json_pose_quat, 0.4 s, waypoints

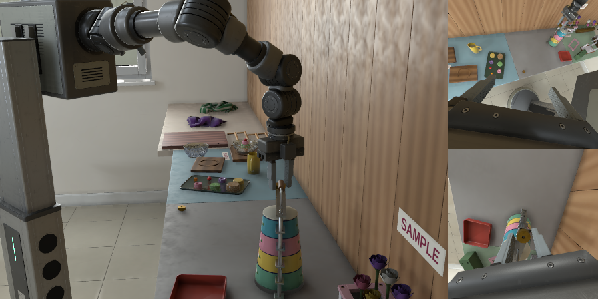R 217 -716 237, 0 0 -100, 91 -41 0, 35. L 323 -10 532, 11 -61 -78, -96 -27 8, 110. Base. Camera -706 -1345 659, 72 64 -28, 66 -75 -2
{"right": {"position": [0.217, -0.716, 0.237], "rotation": [0.001, 0.840, 0.543, -0.001], "gripper": 0.035}, "left": {"position": [0.323, -0.010, 0.532], "rotation": [0.228, 0.760, -0.560, 0.237], "gripper": 0.110}, "base": [0.000, 0.000, 0.000]}

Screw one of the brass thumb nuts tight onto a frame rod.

{"right": {"position": [0.218, -0.717, 0.237], "rotation": [0.001, 0.832, 0.555, 0.000], "gripper": 0.000}, "left": {"position": [0.323, -0.009, 0.532]}}
